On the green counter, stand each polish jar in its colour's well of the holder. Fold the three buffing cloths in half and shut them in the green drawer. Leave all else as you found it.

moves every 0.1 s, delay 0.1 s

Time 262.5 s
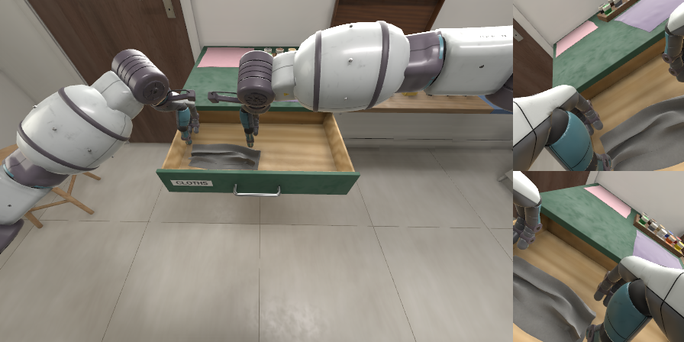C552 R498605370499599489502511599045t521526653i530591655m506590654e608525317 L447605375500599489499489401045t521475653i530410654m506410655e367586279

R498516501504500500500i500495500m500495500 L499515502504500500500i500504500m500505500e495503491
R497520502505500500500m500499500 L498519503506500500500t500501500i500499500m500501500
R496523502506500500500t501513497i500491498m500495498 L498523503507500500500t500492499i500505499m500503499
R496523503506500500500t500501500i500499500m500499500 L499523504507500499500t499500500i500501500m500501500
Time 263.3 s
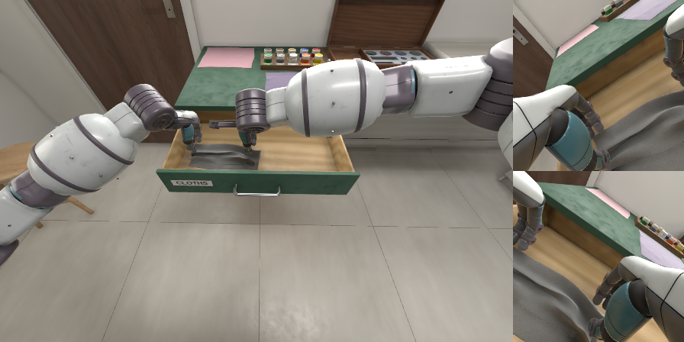C552 R496620372500600501501499600025t522536652i530581654m506583654e605535319 L446620378500600501498501400029t522466653i530417654m506417654e365591271

R500518500 L500518500
R500514500 L500513499
L500507499
L500502500
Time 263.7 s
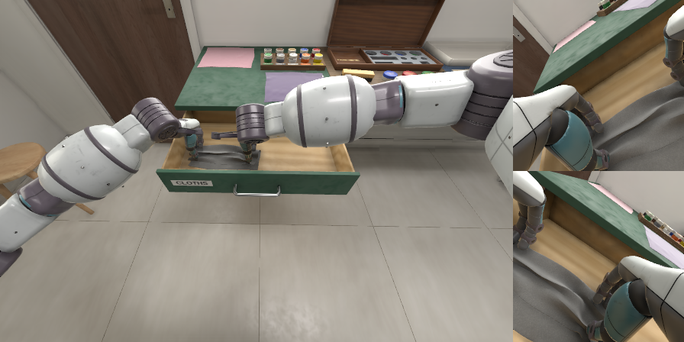C552 R496627373500600501501499600033t521531653i530584655m506585654e604539319 L446627378500600502498502400033t521468653i530415655m506415654e365594269

hold
hold
hold
R500501500 L500501500
hold
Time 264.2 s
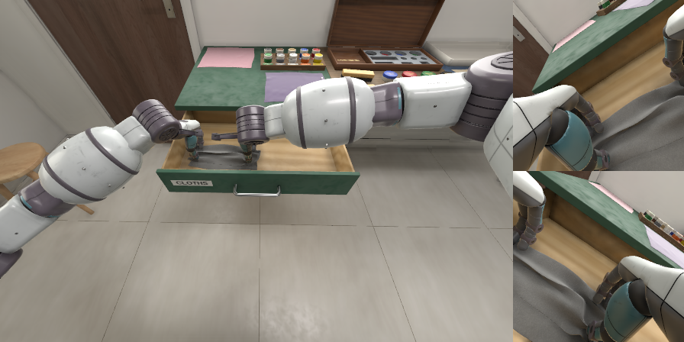C552 R496628373500600501501499600033t521531653i530584655m506585654e604540319 L446628378500600502498502400033t521469653i530415655m506415654e365594268

R500502500 L500502500
L500502500
L500503500
hold
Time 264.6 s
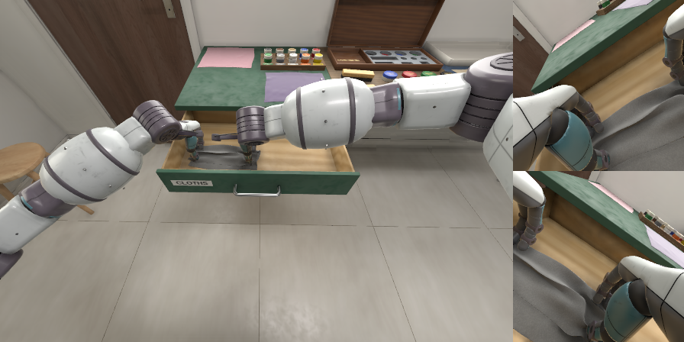C552 R496628373500600502501498600033t521531653i530585655m506585654e604540319 L446628378500600502498502400033t521469653i530415655m506415654e365595268

R500501500 L500502500
L500502500
R500502500 L500503500
Rm499500500
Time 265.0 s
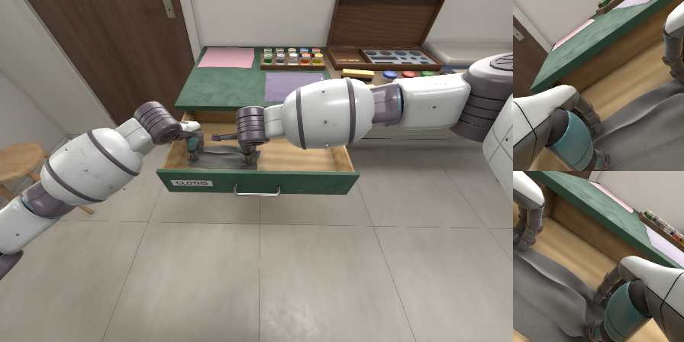C552 R496628373500600502501498600033t521531653i530585655m506585654e604540319 L446629378500600502498502400033t521469653i530415655m506415654e365595268

L500502500
L500502500
R500501500
R500502500 Li500500499
hold
Rm501501501
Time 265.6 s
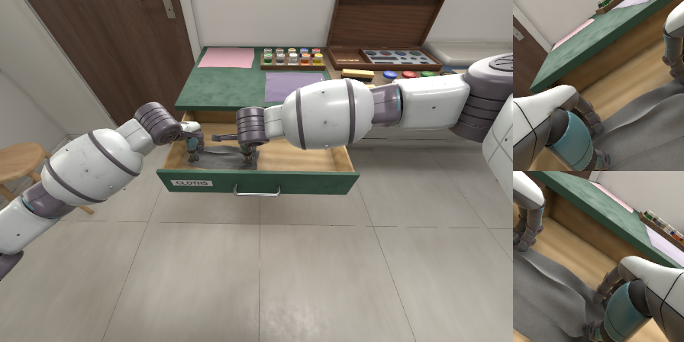C552 R496629373500600502501498600033t521531653i530585655m505585654e603540319 L446630378500600502498502400033t521469653i530416655m506415654e365595268

hold
Lt500500499
Rt500500499
L500502501i500500501
R500501501499500500500 L500502501499500500500i500499500
R500502501498500500500 L500502500498500500500t501494500i500503500m500502500
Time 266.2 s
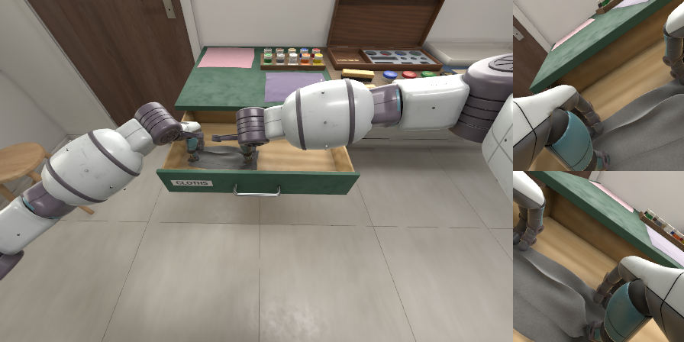C552 R496629373500600501501499600034t521531652i530585655m506585655e604540319 L446630378500600502498502400034t521469653i530416654m506415654e365595268

R499502501497500500500t500500501 L500503500497500500500t501487498i500506498m500504499
Rm500500499 Lt501484497i500509498m500505499
R500501500t500501500i500498499m500498499 L500502500t501489497m500504499
R500502500t501506499i500494499m500496499 Lt500498500i500502500m500502500
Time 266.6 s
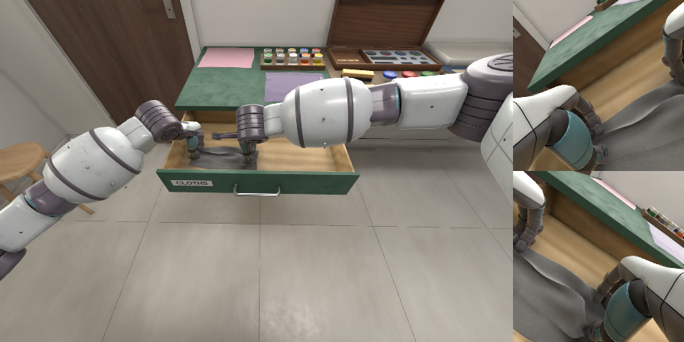C552 R495629373500600498502502600033t521531653i530585655m506585654e603540320 L446630378500600499498499400016t522457651i530422653m506419653e366595269

Rt501507498m500496499 L500502500t500504501i500498501
R500502500t501505499 Lt499506502m500500501
Rt500501500i500499500m500499500 Li500498501
Rt500499501 Lt499504501i500498501
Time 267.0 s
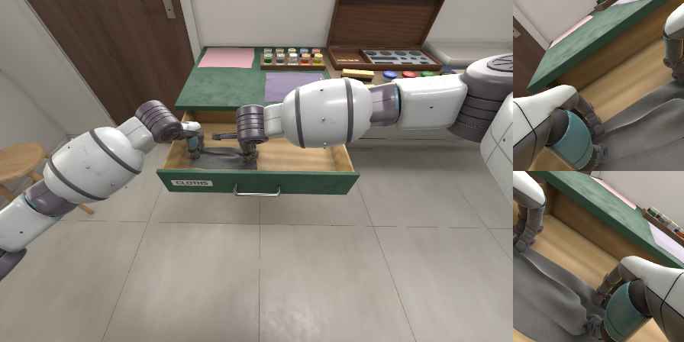C552 R495630373500600498501502600023t522537652i530579654m506581653e603541320 L446630378500600499498499400017t522459651i530422653m506421653e366595269

R500502501t500498501i500501501 Lt500503501i500498501
hold
L500503500t500502501m500499501
Rm500499501
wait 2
Lm500500501
hold
Ri500499500
R500503499t499497501i500501500m500501500 Lt500502500i500497501m500498501
R500503498499500500500t499498501 L500503499
R500503497t499494501i500506500m500506500 L500503498t500506500i500494500m500494501
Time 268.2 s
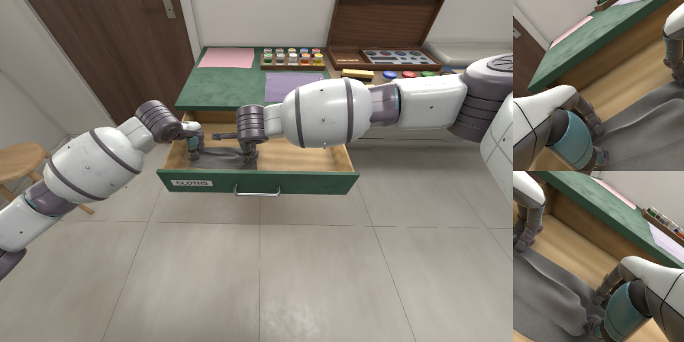C552 R495630373500600499501501600024t522536653i530580655m506580654e603541320 L446630378500600499498499400022t521463653i530421654m506421654e366595269

Rt500498500i500502500m500502500 L500503497t500502500i500497500m500497501
R500503498t500494500i500505500m500506500 Lt500505500i500494500m500494501
R501503498t500496500i500502500m499503500 L500503498t500502500i500496501
R501502497t500492501i500506500m499507501 L500503498t500505500i500492501m500492501
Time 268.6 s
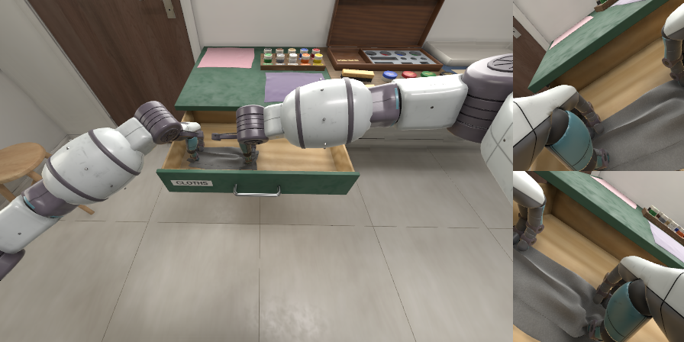C552 R495630372500600498501502600031t521533653i530584654m506584654e603541320 L446630377500600499498499400030t521468653i530417654m506417654e366595269

R500502497t500494501m499505501 L500503498t500501501i500495501m500494502
R500502498t500491501i500507500m500508501 L500503498t500504500i500492500m500491501
R500503498t500494500i500503500m500505500 L500504498t500502500
Rt500491500i500503500m500508500 L500504498t500505500i500492500m499490501
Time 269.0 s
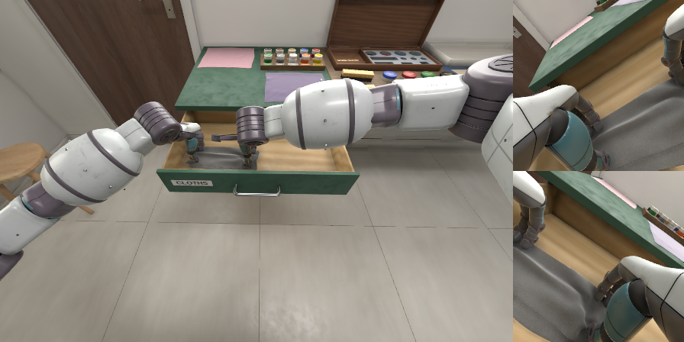C552 R495630371500600498501502600043t521527653i530590654m505589654e603541320 L446630376500600499498499400039t521471653i530411655m506412654e365595268

R500503498i500499500 L500503498t500502500i500495500m499493501
R500502498t500491500i500503500m500509501 Lt500505500i500493500m499491501
R500502498 L499504498t500503500m500493502
R500502498t501490500i500508500m501509501 Lt500506500i500493500m500491501
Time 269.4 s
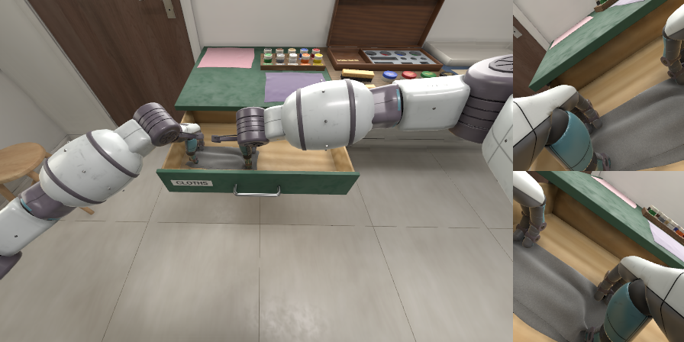C552 R495630370500600498502502600053t521521653i530592654m505595654e604541319 L446630375500600500498500400049t521475653i530405654m505405654e365595268

R500502498t501489499i500511500m501512500 L500504498t500508500i500491500m500488501
Ri500509500m501511500 L500504499t501508500i500491500m500488501
R499503500t499500500i500503500 Lt501507500m500490501
Rt499505501i500499500m500504501
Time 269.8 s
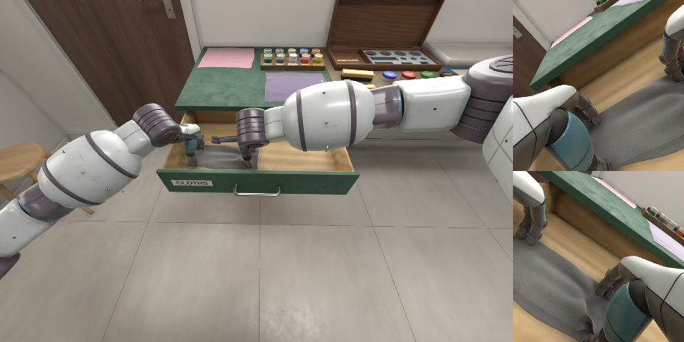C552 R496630369500600498501502600075t522509652i530603655m506606654e604541319 L446630375500600500498500400066t521482653i530396654m506397654e364595267

Rm499501501 Lt500501500i500499500
Ri500498500m499500501 Lt500492500i500503500m500499501
Rm499499501 Lt501482498i500511500m500505500
Rm500498501 Lt500501500i500503500m500502501
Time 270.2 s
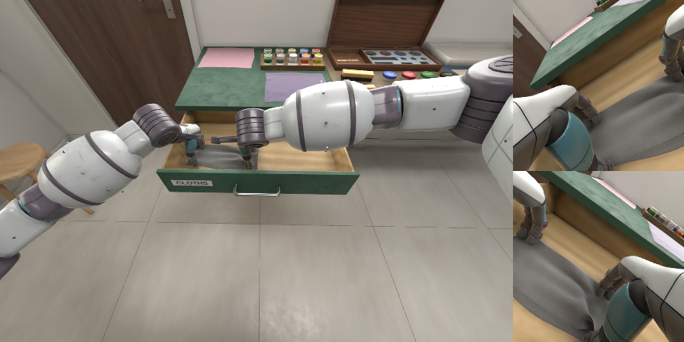C552 R495630369500600498501502600069t521515653i530601655m506606654e604541319 L446630375500600500498500400065t522481653i530396654m506395654e364595267

Rm500497501 Lt500502500i500501500m500500501
Rm500497501 Lt500494499i500506499m500505500
Rm500496501 Lt501481497i500513499m500507500
Lt501483497i500511499
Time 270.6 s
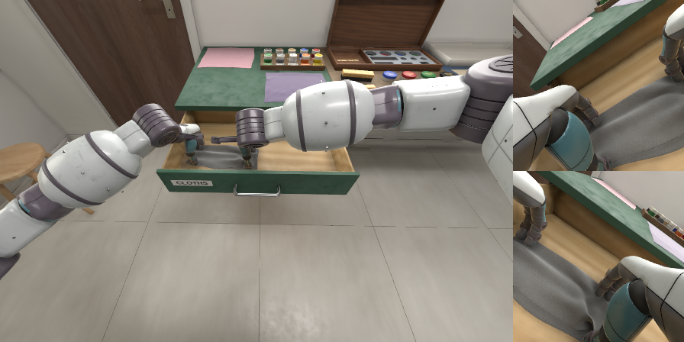C552 R495630369500600499501501600068t521515653i530601655m506604655e604541319 L446630375500600500498500400054t522474652i530403654m506398654e364595267

R500503499m500496500 Lt500493499i500505500m500505500
Lt499501501m500503500
Rm500497500 Lt499503502
Rm500497500 Lt499504502i500499501m500502501
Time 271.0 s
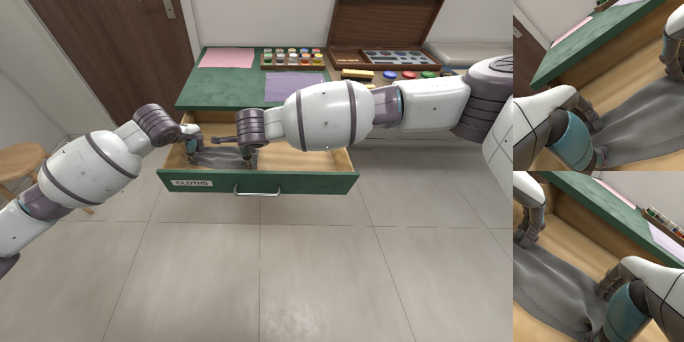C552 R495630369501600499501501600066t521515653i530601655m506601655e604541319 L446630375500600500498500400036t522464651i530410654m506404653e364595267

R500499500 L500499499t500504501
R500493500 L500494499m500502501
R500484500 L500485500
R500476501m500501500 L501477501
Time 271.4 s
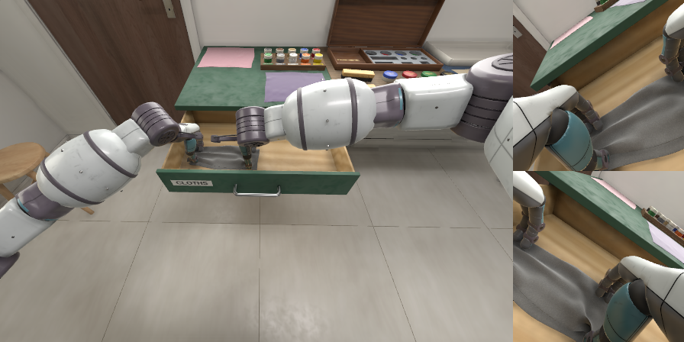C552 R495628369500600498501502600065t521515653i530601655m506599655e604540319 L446628374500600499498499400040t522468653i530409655m506406654e364595267

R502471502m500502500 L502471502t500507501m500503500
R505471503 L504471503t500510501i500497500m500500501
R506475504500500501500 L505474503499500500500t500513501i500493500m500496500
R504485504 L504485502t500511500i500491500m500493500
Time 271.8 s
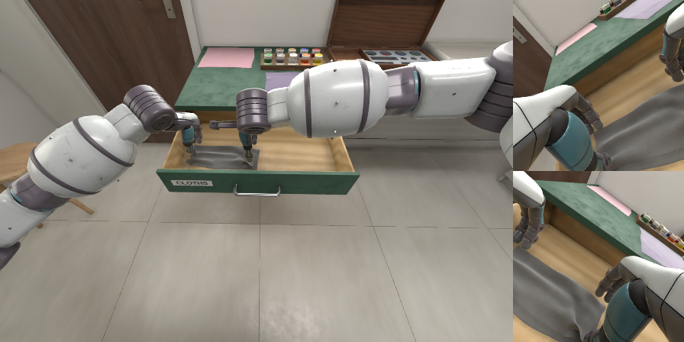C552 R497617370500600498502502600065t521515653i530601655m506600655e606535318 L447618375500600499498499400047t522475653i530408655m506407655e365592270

hold
hold
hold
Lm500499500
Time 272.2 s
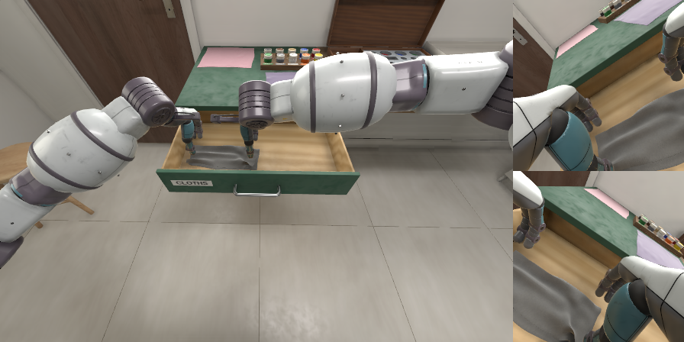C552 R497614370499600498501502600065t521515653i530601655m506601655e608533318 L448615375500600498498498400063t521484653i530400655m506401654e366591273

hold
R501498500t500503500i500496500m500496500 L501498500t500494500i500504500m500504500
R502493501t500507500i500493500m500493500 L502493501t500491500i500507500m500507500
R504487502t500510500i500490500m500490500 L504487502t500489500i500510500m500510500
R506482503t500510500i500495500m500495500 L506482503t500497500i500502500m500501500
R508477504t500504500i500495500m500495500 L507478503t501486498i500510499m500505499
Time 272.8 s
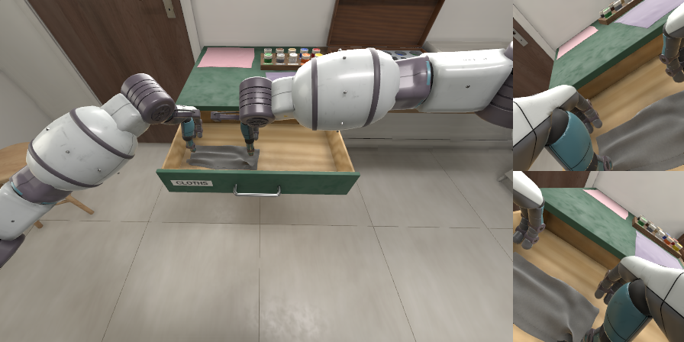C552 R498612371500600498501502600053t521520654i530594655m506594655e609531317 L449612376500600498498498400050t522476653i530407655m506407654e366591274

R510472505t500503500i500497500m500497500 L509473504t500501500i500502500m500502500
R514469507t500503499 L512468506t499500500m500501500
R518466509t501515497i500490498m500494498 L517466508t500488497i500509498m500506499
R524466513t500501500i500499500m500499500 L522466512t500501500i501500500m500501500
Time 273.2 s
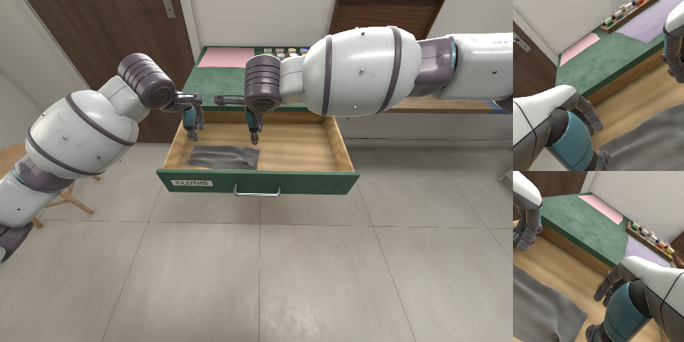C552 R502601373499600498501502600043t521526653i530589655m506589655e612526315 L452602377500600498498498400041t522472653i530412655m506410654e370588280

R528469517 L528469516t501495500i500504500m500502500
R533476520500500500500e521486485 L532474519t500508502i500495501m500499501e529489534
R536481523 L535481521
R539486524 L537485523
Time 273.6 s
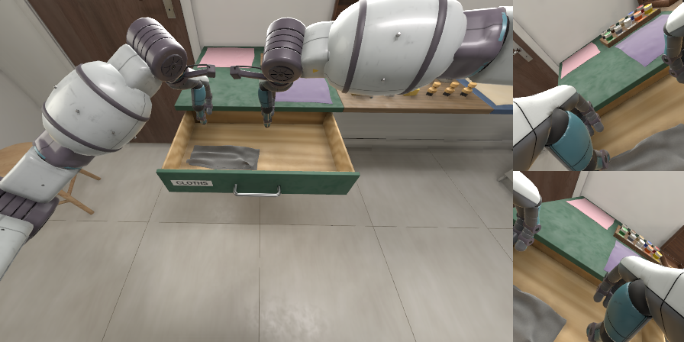C552 R513589379500600498501502600039t521528653i530588654m506588655e620520310 L462590383500600498498498400034t522468653i530415654m506412654e380585293

R539489525 L538489524
R539490525 L539490525501500500500
R539490526501500500500 L539491524
R538492526e516497487 L538491525
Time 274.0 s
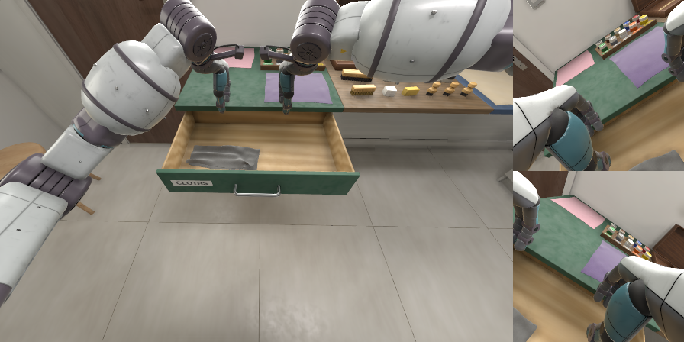C552 R528584389500600498501502600040t521528653i530588655m506588655e628519304 L477584392500600498498498400040t522472653i530412654m506412655e394582305

R538493527 L537494526e535489523
R537496529 L536496529e534488520
R536498531 L535498530
R534501532 L535500531
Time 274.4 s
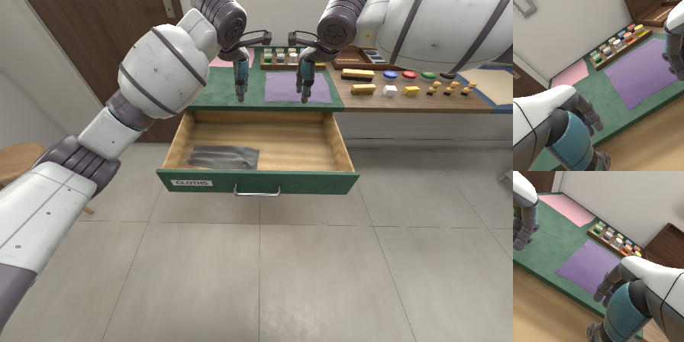C552 R543581400500600498501502600040t521528653i530588655m506588655e633518300 L492581403500600498499498400040t522472653i530412654m506412655e409578314

R534503534 L533504532
R532506533 L532505533
R531508532 L530508532
R528510529502501500500 L528510529
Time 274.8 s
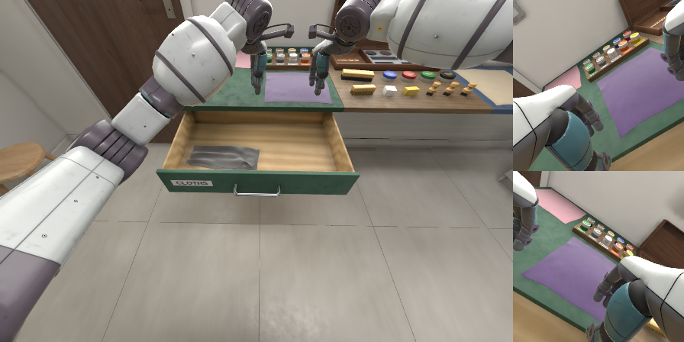C552 R557582413500600498501502600040t521528653i530588655m506588655e633520300 L506582416500600498498498400040t522472653i530412654m506412655e425573321

R524513526 L524514525
R519516521 L519516520
R515516516 L514516516
R511515511 L511515512e509500501
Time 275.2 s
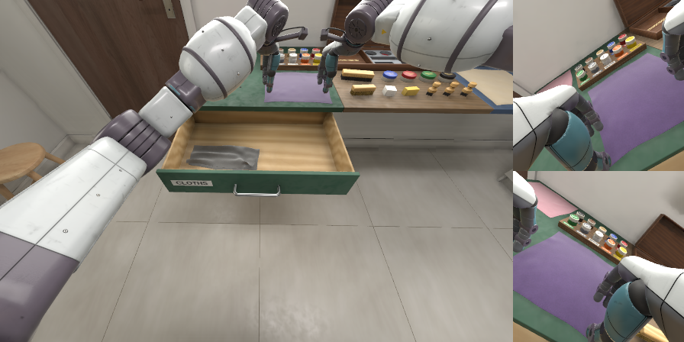C552 R566587424499600499502501600040t521528653i530588655m506588655e631524302 L516587426499600498498498400040t522472653i530412654m506412655e437571324

R508512507 L507513508
R505508504 L504508504
L501504501
L500501500
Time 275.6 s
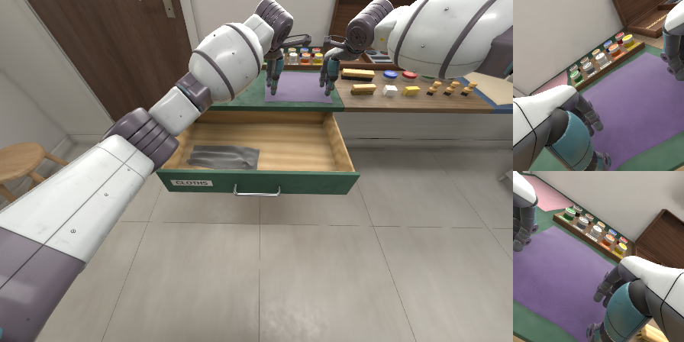C552 R570592427500600499502501600040t521528653i530588655m506588655e631527303 L519591429499600498498498400040t522472653i530412654m506412655e441570324

hold
hold
R499505500 L499504501
R497509500e497500503 L499508501501500500500
